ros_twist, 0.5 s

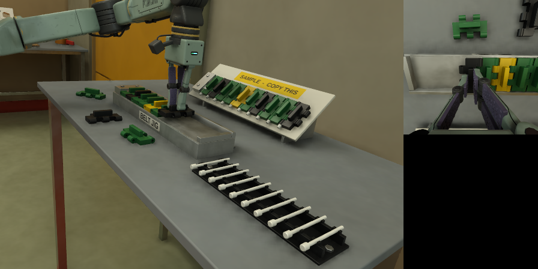R 608 -384 79, 0 0 -100, 0 100 0, 9. Base. Camera 190 -1006 269, 59 73 -34, 80 -59 11

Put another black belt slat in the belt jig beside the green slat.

twist: {linear: {x: 0.000, y: 0.000, z: -0.020}, angular: {x: 0.00, y: 0.00, z: 0.00}}
gripper: {position: 0.006}
cmd_vel: {linear: {x: 0.000, y: 0.000}, angular: {z: 0.000}}
